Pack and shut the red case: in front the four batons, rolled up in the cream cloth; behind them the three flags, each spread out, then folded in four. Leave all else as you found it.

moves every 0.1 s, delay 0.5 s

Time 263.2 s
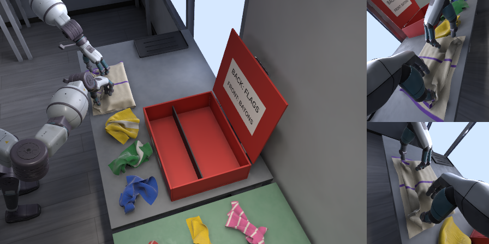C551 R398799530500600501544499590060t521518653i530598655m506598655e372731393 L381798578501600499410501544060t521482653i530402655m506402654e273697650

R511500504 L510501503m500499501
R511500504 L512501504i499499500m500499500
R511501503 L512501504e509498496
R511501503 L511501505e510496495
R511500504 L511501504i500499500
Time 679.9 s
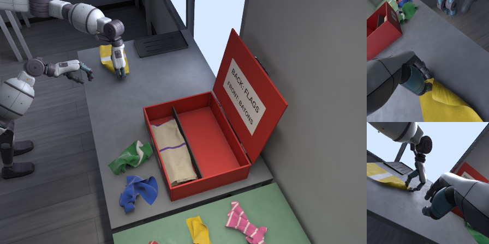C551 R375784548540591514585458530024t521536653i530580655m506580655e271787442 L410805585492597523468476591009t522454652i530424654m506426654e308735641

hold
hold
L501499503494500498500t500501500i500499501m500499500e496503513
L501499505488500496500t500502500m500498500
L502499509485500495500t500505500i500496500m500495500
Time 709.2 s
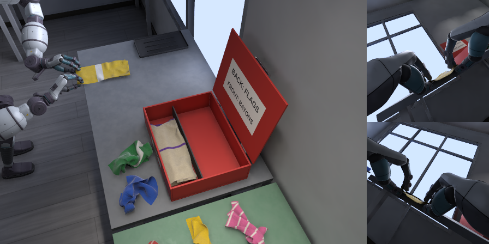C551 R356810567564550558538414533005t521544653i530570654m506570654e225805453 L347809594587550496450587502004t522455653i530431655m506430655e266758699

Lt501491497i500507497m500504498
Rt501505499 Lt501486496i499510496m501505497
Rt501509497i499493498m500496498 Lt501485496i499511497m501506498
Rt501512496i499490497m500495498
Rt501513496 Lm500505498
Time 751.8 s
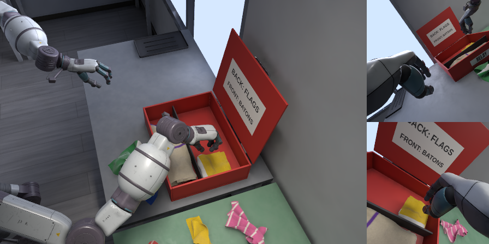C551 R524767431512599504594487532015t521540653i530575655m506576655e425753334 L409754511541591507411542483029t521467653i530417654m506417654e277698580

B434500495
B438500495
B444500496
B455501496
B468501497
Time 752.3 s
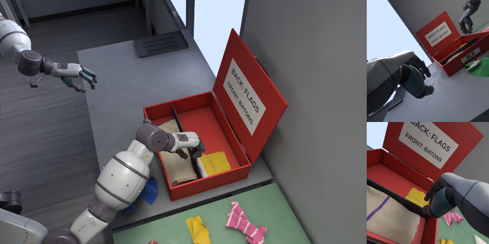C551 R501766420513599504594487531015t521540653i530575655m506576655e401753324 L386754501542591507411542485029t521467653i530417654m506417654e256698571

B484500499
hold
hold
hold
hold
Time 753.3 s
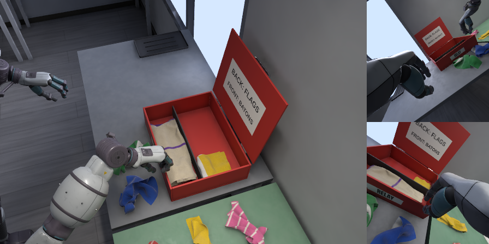C551 R477767408513599504595487530015t521540653i530575655m506576655e375753313 L363754491542591506410542486029t521467653i530417654m506417654e233698563

hold
R483498499501497499500t500498500i500502500m500502500
R466498499501494497500t500495500i500506500m500506500
R456500497501492496500t500493500i500507500m500507500
R456501496502491497500
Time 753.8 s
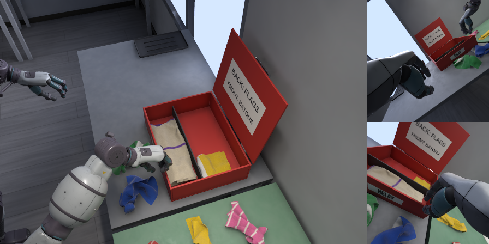C551 R477767407513599504595487530015t521540653i530575655m506576655e375753313 L363754490542591506410542486029t521467653i530417654m506417654e233698562

R457504494502491498500
R458506494502491498500e481507466
R458509495501491497500e481505467
R459511495502491497500
R459515496502491498500
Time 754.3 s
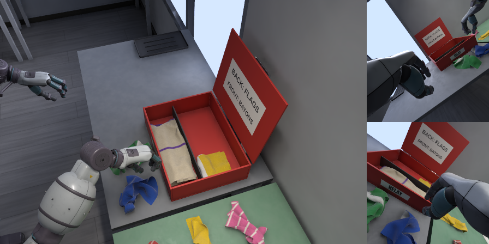C551 R462766407517598507591482538028t521534653i530582655m506582655e369758303 L363754490542591506411542486029t521467653i530417654m506417654e233698562

R463515496502492498500
R476511498
R490505499500498500500
hold
hold
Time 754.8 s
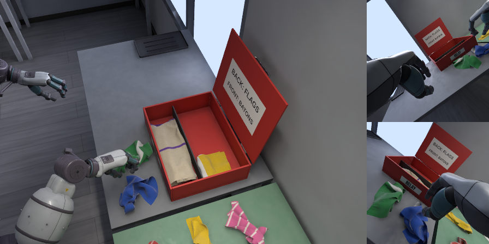C551 R441771405521597513583475551029t521533653i530583655m506583655e359762287 L363754490542591506411542486029t521467653i530417654m506417654e233698562

hold
R500500500
R499500501t500499500i500501500m500501500 L502500499t500502500i500498500m500498500
R495502507500500502500t500495500i500505500m500505500 L516504494498503503500t500505500i500495500m500495500
R491503513501501505500i500505500 L531508488496505506500t500505500
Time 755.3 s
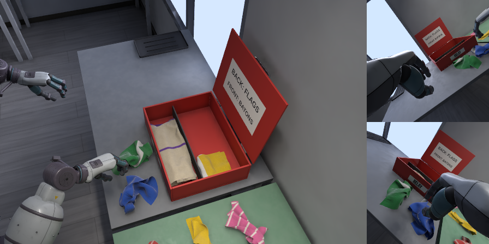C551 R435773404522597514580474554029t521533653i530583655m506583655e355763283 L363754491542591506411542486029t521467653i530417654m506417654e233698562

R490505516501501507500t500496500 L541511483495507508500
R490506516500501507500 L541512481496507508500e551485493
R489506516500501506500 L539512480496507508500e550486491
R487506516501501506500 L537512480495507507500e549486488
R487509516501501507500 L536515479495507507500
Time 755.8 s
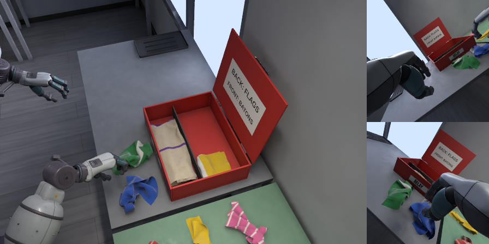C551 R433774407519597515581476554037t521530653i530587655m506587655e356764285 L368755488539592503409539488037t521471653i530413654m506413654e240697562

R490508516501501507500 L537514479495507507500
R490512515500500507500 L536517479495507508500
R491512514500500506500 L536518479495507508500e545490482
R491513514500501506500 L535519478496507507500e545492480
R492513513501501506500e502506511 L534519477496506507500e545494478
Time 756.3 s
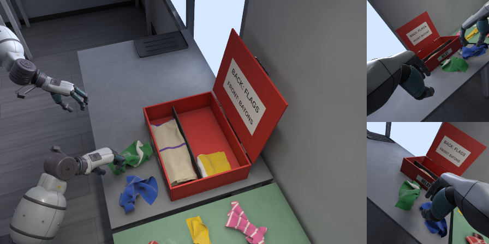C551 R427777415508598516584485552039t521528653i530588655m506588655e358767292 L387762478525596492403525497039t521472653i530412654m506412654e265690558

R493515513501501506500e501505510 L532522478495506507500e543497477
R494515512501501506500 L531523478495507507500
R494518511500501507500 L529527478495507507500
R495518510500501507500 L527528478495507507500
R495519510501501507500 L524531480496506507500
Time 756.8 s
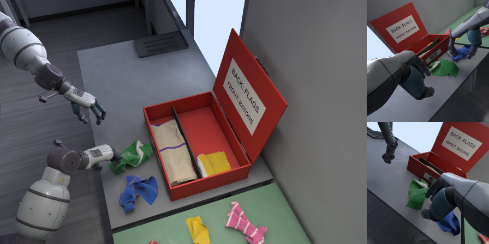C551 R422784422497599516586495551039t521528653i530588655m506588655e360771299 L404772466510598482401511507039t521472653i530412654m506412654e288686548

R496520509501501506500 L522533481496506507500
R497519509501501506500 L517537482495507508500e527536481
R498520508500501506500 L513538484495507507500
R499520506 L508533489497504504500
R499520504 L504525494
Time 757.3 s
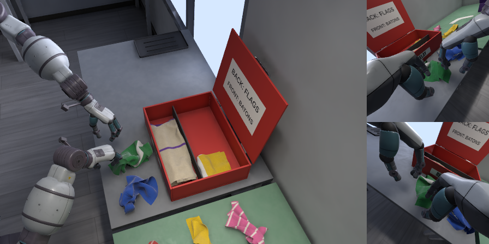C551 R418792428486598517587504549039t521528653i530588655m506588655e359774304 L418785455494596474402499519039t521472653i530412654m506412654e308690536

R498515502 L500515498
R498510501 L499510499
R500506500 L499506500
hold
hold
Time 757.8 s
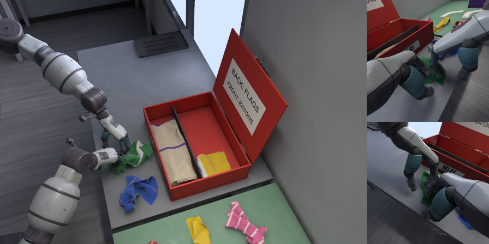C551 R417802431478596517587511548039t521528653i530588655m506588655e358778308 L424801448482594469404491527039t521472653i530412654m506412654e318706528

hold
hold
hold
hold
L501500499
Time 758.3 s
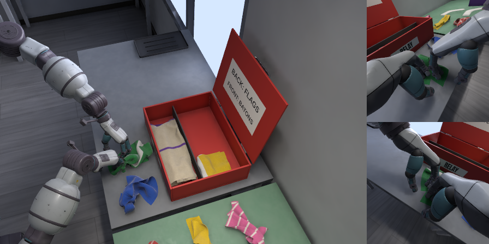C551 R417805431479596517587510548039t521528653i530588655m506588655e357779308 L423804448483594469404491527039t521472653i530412654m506412654e318708528

hold
L501500499
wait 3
R500501500 L500501500
L500503500
hold
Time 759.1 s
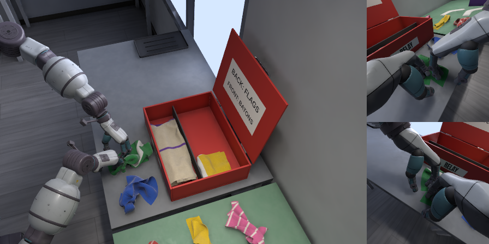C551 R417805431479596517587510548039t521528653i530588655m506588655e357779308 L424804448483594469404492527039t521472653i530412654m506412654e319708528

hold
Rm500501500
Lm500499501
hold
R499501500 L499501501500499500500
R498501500500501500500 L496502503501497500500e499488501
R498501500 L492502507502495500500
R497501500500501500500 L489502510502494501500
R496501499499501500500 L487502513502493501500
R495501499499502500500 L485502515502493501500
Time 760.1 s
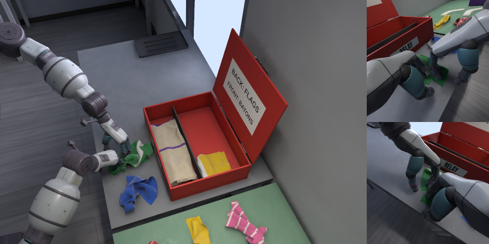C551 R417805431479596517587510548040t521528653i530588655m506588655e357779308 L424805448483594469404492527039t521472653i530412654m506412654e319708528

R495501499m501500500 L483502517502494501500
R495500499500502500500 L481502518502494501500
R495500499 L480502519502494501500e481497516
R494500499499501500500 L479502520502494501500e477503519
R494501499499501500500m499500500 L479502521502494501500
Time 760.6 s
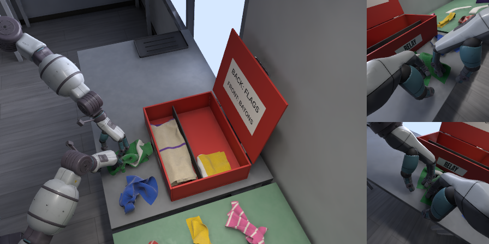C551 R415806431480596517588510547040t521528653i530588655m506588654e356780308 L419805452486595471402491518039t521472653i530412654m506412654e316700530

R494501499499502500500 L479502521502493501500
R494501499 L479502520502493501500
R494500499499502500500 L480501519502494501500
R495500499 L482501517502494501500
R496500499499501500500 L485502514502494501500e487499508
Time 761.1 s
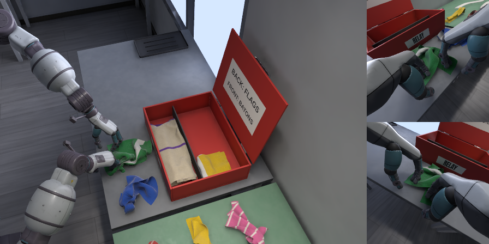C551 R413806430480597517589510544040t521528653i530588655m507588654e355780307 L410805461489595472401491508040t521472653i530412654m506412654e306698538

R498501499 L490502510502495501500
R499501500500501500500
hold
L500501500
hold
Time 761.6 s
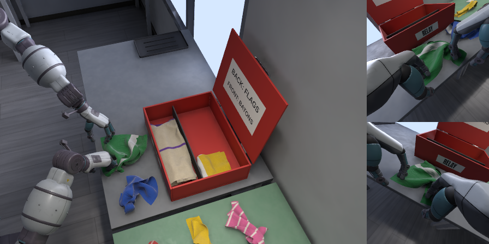C551 R410806430481597517590511542040t521528653i530588655m506588654e354781306 L401805470492596474401490496040t521472653i530412654m506411655e296699545

hold
R499500500500500499500 L496501502500498500500
R498500500500501499500 L492501505500497499500
R495501499500502498500e498500495 L487502508501496498500
R493501498501502496500 L485502509501496496500
R492502497502501495500 L483503508502496495500
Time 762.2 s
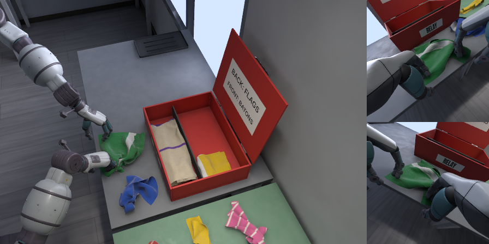C551 R409806430481597517591511541040t521528653i530588655m506588654e354782306 L399805472492597476401490493039t521472653i530412654m506412654e295698546

R491502497502501494500 L482503506502496494500
R490503497502502493500 L482504504502496493500m499500500
R489503497503502491500 L482504502502496491500
R490504497504502490500 L484505500503496490500
R491504498504501489500 L486505498503496489500e482521506
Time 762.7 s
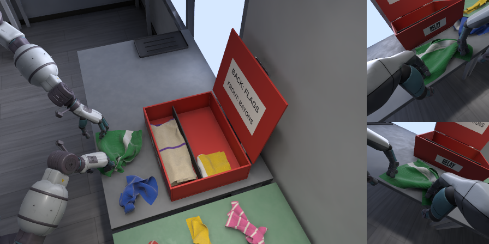C551 R407806429487597518592505539040t521528653i530588655m506588654e352782303 L393805476498597477401495487040t521472653i530412654m506411655e287702550

Le490513503
R498502499501500497500 L497503498500499497500
hold
Lm501501500
Lm501500501
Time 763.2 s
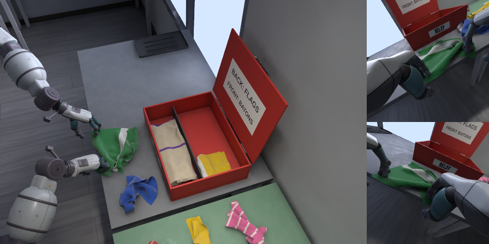C551 R403807428503597524593489536040t521528653i530588655m506588654e344787297 L386806477515597482403511480040t521472653i530412654m505411654e276712555

R498501500500500499500 L498502499501500499500
R495502498501499496500 L495504497502500497500
R493501498502498492500 L493503495504500493500
R493499498503498487500 L493500496506499488500m500501500
R494498501503499484500t500501500i500499500m500499500e483508489 L496499497507499485500t500499500i500499500
R496502501504500482500e480511492 L498501499507498483500t500495499i500501500m500502499
